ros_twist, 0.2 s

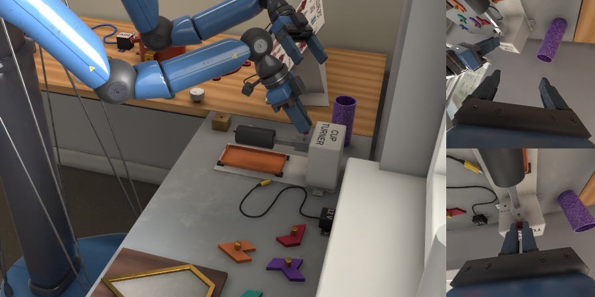R 636 77 139, 55 0 -84, 1 100 1, 12. L 610 257 228, 64 -61 -46, 56 79 -26, 82. Base. Camera 789 -1021 820, -25 79 -57, 95 30 0

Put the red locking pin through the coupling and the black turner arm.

right_twist: {linear: {x: -0.004, y: -0.001, z: -0.026}, angular: {x: 0.00, y: 0.00, z: 0.00}}
right_gripper: {position: 0.000}
left_twist: {linear: {x: 0.000, y: 0.000, z: 0.000}, angular: {x: 0.00, y: 0.00, z: 0.00}}
left_gripper: {position: 0.082}
cmd_vel: {linear: {x: 0.000, y: 0.000}, angular: {z: 0.00}}
